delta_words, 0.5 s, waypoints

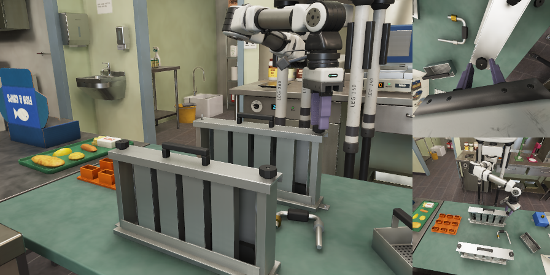R 252 179 743, 0 100 -3, -7 3 100, 36. Base. Camera 387, -1 27 96, 100 3 0

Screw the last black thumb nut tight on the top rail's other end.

R left 23 up 31 away 45 ccw 30 open 10 B500500500
